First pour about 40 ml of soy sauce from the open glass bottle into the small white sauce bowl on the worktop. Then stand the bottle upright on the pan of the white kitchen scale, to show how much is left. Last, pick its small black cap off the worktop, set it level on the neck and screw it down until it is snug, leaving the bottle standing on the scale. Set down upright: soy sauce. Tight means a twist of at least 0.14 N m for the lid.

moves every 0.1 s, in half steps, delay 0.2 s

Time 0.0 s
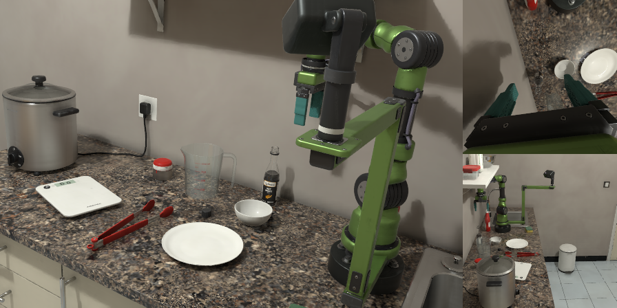C520 R555580554500600500448500414094e591521485

hold
R497502499501496497500
R495506498502490495500
R491512495504484490500
R489518494507478484500
R484520493508472482500
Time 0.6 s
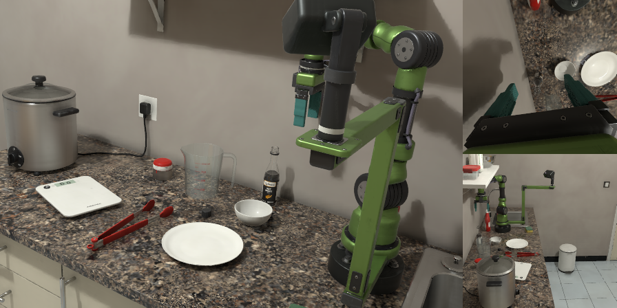C520 R554582554504600502455504411094e591521485

R484520492508470482500
R484520492508470482500
R482520492508472482500
R482522492509472481500
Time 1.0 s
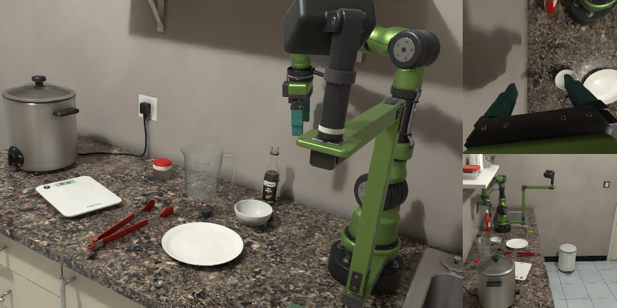C520 R551586552517598510477514404094e590521486

R482520494509470481500
R482520494508470482500
R482520492508470482500
R482522494508470482500
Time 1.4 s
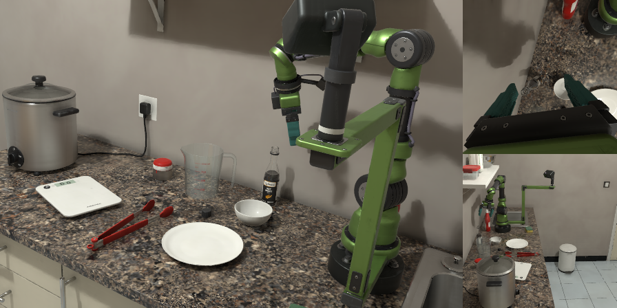C520 R547591551528594522502522403094e588521488

R482522494508470482500
R485522495508472482500
R485524495509470481500
R486526497509470481500
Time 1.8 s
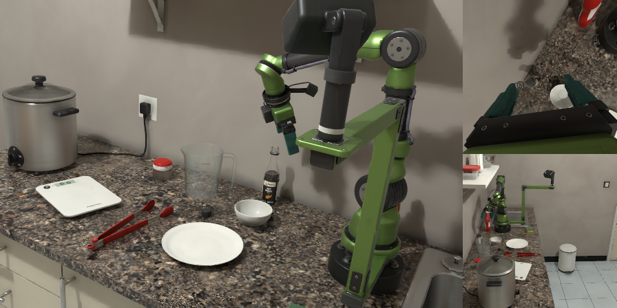C520 R543596549534587535527526407094e585521490

R486526497508472482500
R488528496508472482500
R488530498508470482500
R489532500507470480500
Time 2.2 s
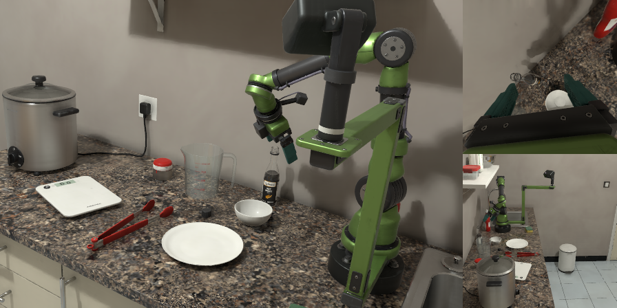C520 R540602549537579548551526418094e582521492

R491532499508470482500
R491534499508470482500
R492534501509470481500
R490534502508470482500
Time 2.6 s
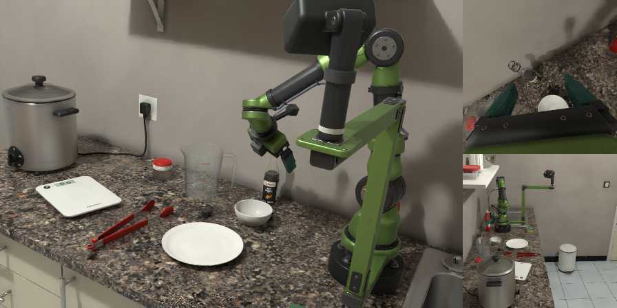C520 R538609549536570562572521434094e577522495

R491536504508472482500
R492540507508470482500
R493544514508470482500
R496548521508472482500
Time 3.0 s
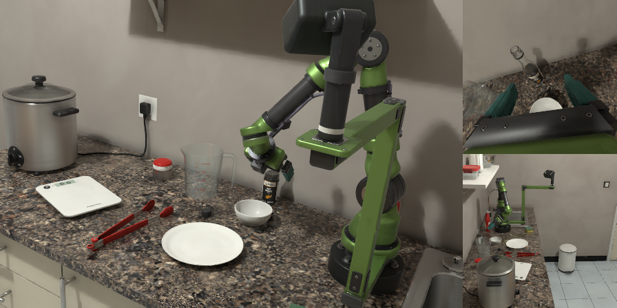C520 R536617550530561573588513454094e570524499

R499554529508472482500
R502550532507476484500
R503542529504482490500
R504526520502490495500
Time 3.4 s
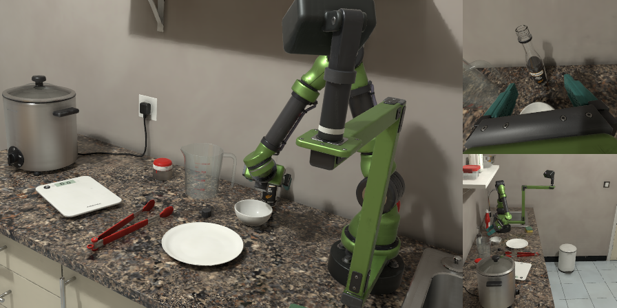C520 R535629556522553582596502473094e559529506

R501510508
R501502502
hold
R500498500500500500486
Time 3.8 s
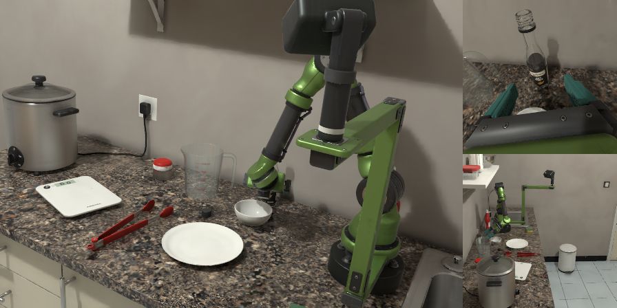C520 R536632558519552583597500478094e556531509

R503504512
R508516529500500500477
R511522547
R513524564500500500475e495518541
R514518559e501516539
R510508541
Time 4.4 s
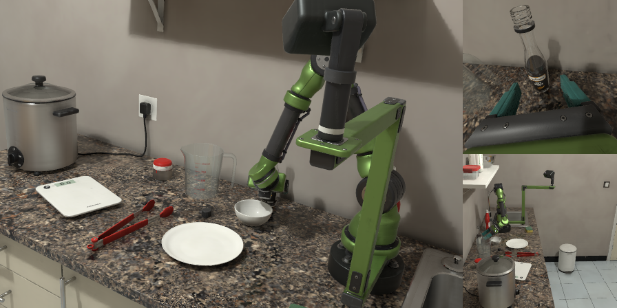C520 R537636566519552583597500478066e555534515

R505502522
hold
R501500502
R500500500500500500460
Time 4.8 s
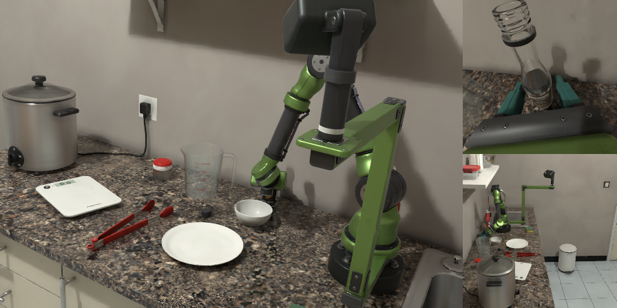C520 R539638574519552583597500478062e555535518

R500500500500500500460
R500500500500500500460
hold
R500500500500500500460
R500500500500500500490
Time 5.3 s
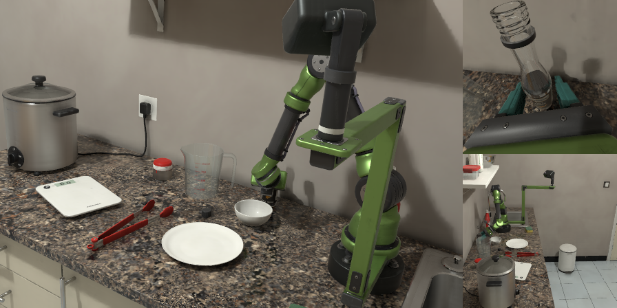C520 R539638574519552583598500478047e555535518

R500500500500500500490
R500500500500500500490
hold
hold
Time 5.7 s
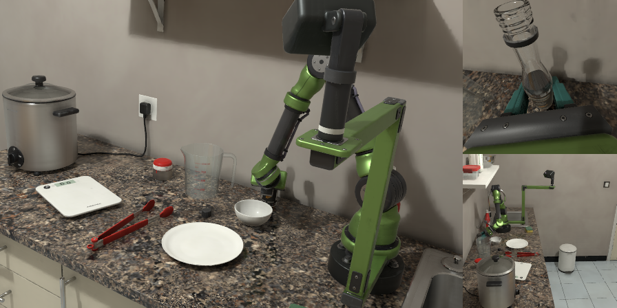C520 R539638574519552583598500478047e555535518

hold
hold
R500480500499500498500
R501462497498500494500
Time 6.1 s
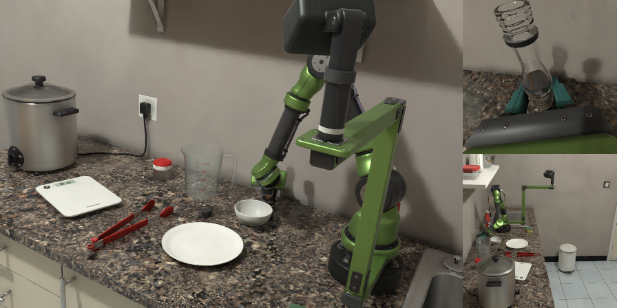C520 R539638574519552583598500478047e555535518

R505454485494498485500
R511456469490496476500
R517474452488496470500
R522496439487496469500
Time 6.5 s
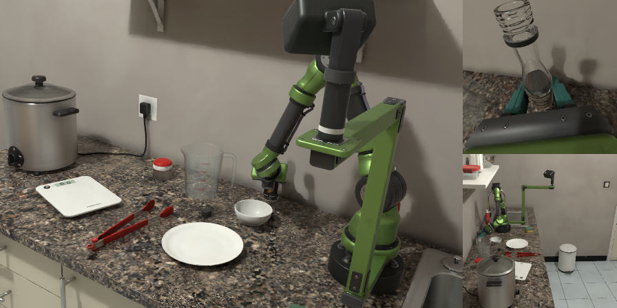C520 R540630572522553582597491479047e562530511

R524506432486494467500
R525510429484494467500
R523514430484496467500
R526514431486496467500
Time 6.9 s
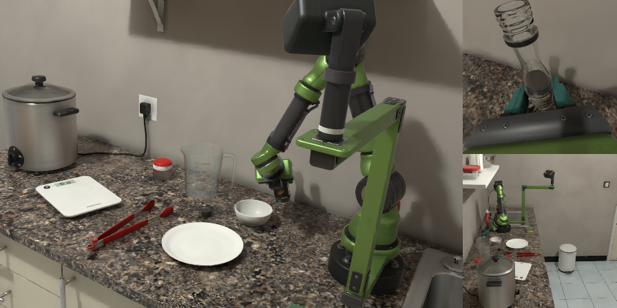C520 R545629558532555577593466486047e561528506

R524514432486496467500
R524514436484496467500
R522512443484496467500
R520512449486498467500
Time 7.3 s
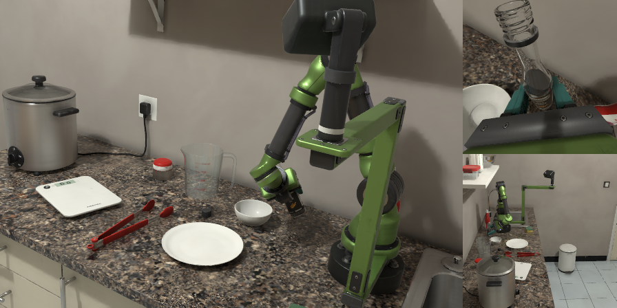C520 R550632543544554572581442494047e556530504

R517512458486498467500
R515512468486498467500e460528514
R511512480486500467500
R511512491488500466500
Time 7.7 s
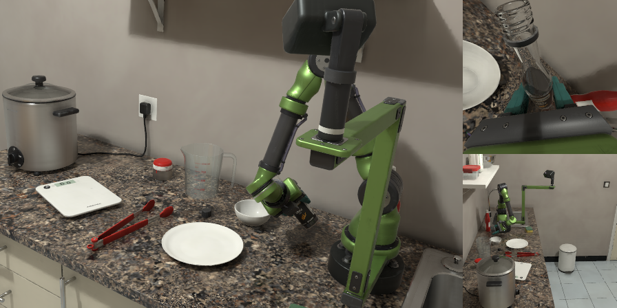C520 R555635532555549567564423503047e548535505

R511512495488500466500
R509512496488500470500
R507510497491500478500
R504506498495500483500
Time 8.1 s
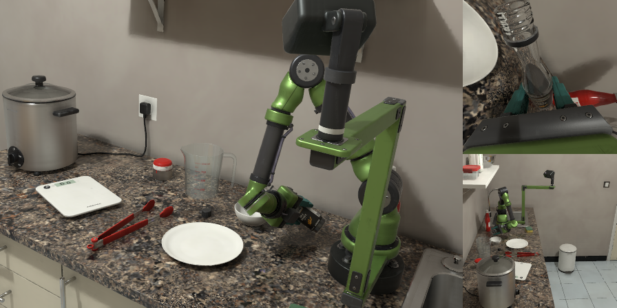C520 R557638530567540563542410512047e539542508

R502502499
R500500500499500498500
R500500500
hold
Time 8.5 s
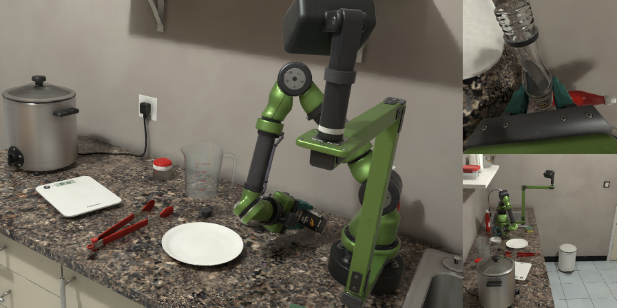C520 R558639530571535562533407515047e537545509

hold
hold
hold
hold
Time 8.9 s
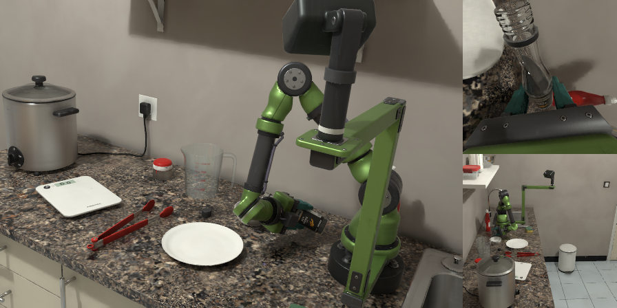C520 R558639530571535561533407515047e537545509

hold
hold
hold
R502494499495500487500
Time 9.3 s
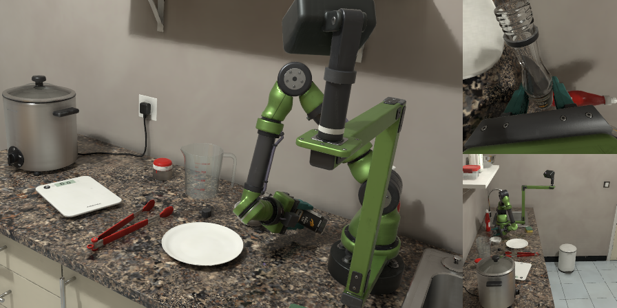C520 R558639530571535561533407515047e537545509

R504490498491500478500
R502490499494500481500
R502490499497500488500
R500492500498500494500
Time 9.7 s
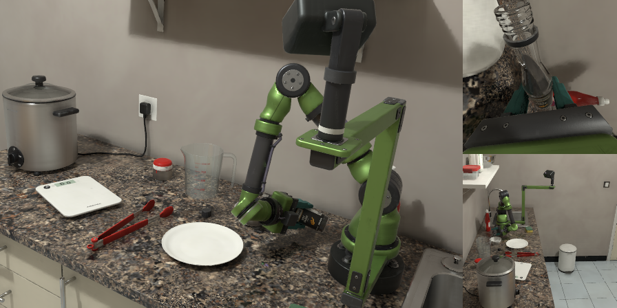C520 R558638530574530560523405519047e535547508

R500492500498500494500
R500492500498500494500
R500492500498500494500
R500492500500500494500
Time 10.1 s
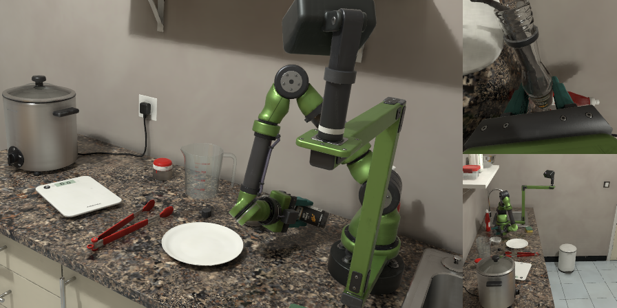C520 R559636530576527560518404521047e535546508

R500494500500500494500
R500496500
R500498500499500498500
hold
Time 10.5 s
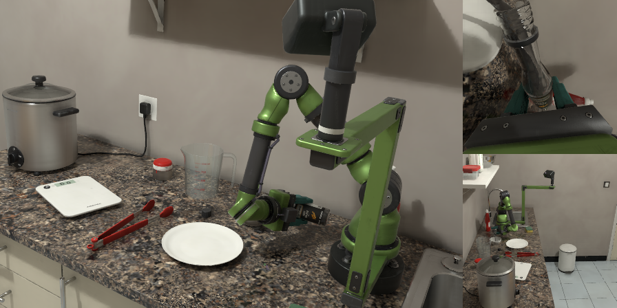C520 R559635530577525559514403522047e535546508

hold
hold
hold
hold
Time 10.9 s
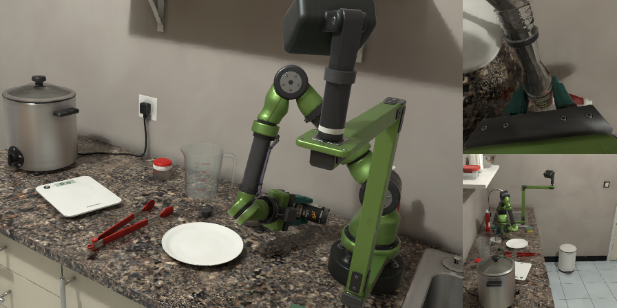C520 R559635530577524559513403522047e535546508

hold
hold
hold
hold
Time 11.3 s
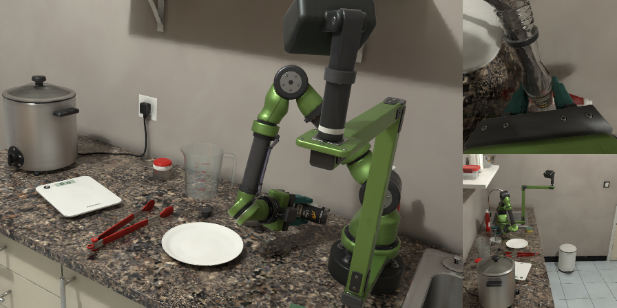C520 R559635530577524559513403522047e535546508

hold
hold
hold
hold
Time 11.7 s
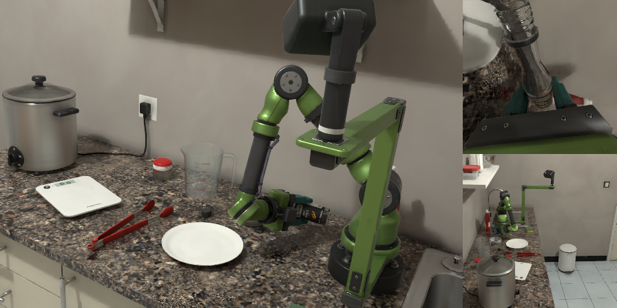C520 R559635530577524559513403522047e535546508

hold
hold
hold
hold
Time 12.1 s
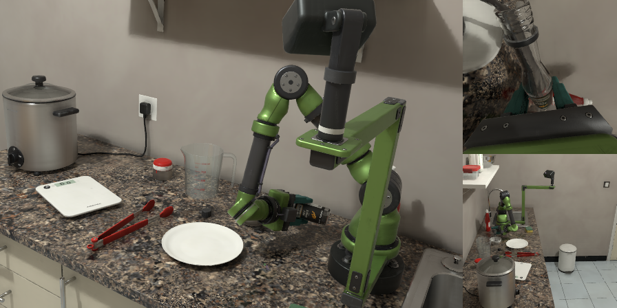C520 R559635530577524559513403522047e535546508

hold
hold
hold
hold
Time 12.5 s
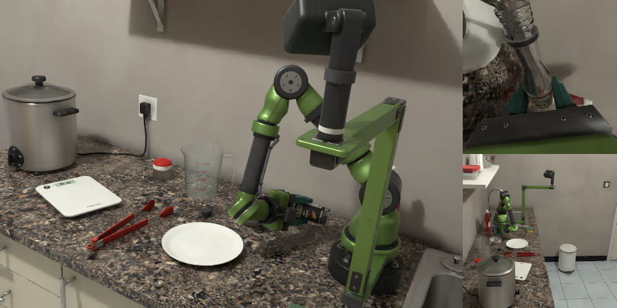C520 R559635530577524559513403522047e535546508

hold
R500508500503500507500
R500516500507500517500
R498518501508500525500
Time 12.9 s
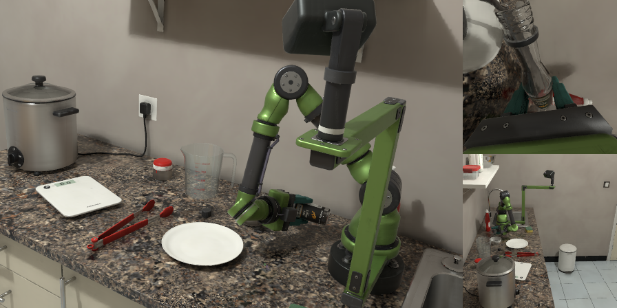C520 R559635530577525559514404522047e535547508

R494516502511500532500
R492504501512500534500
R490490502514500533500
R491482504514500533500
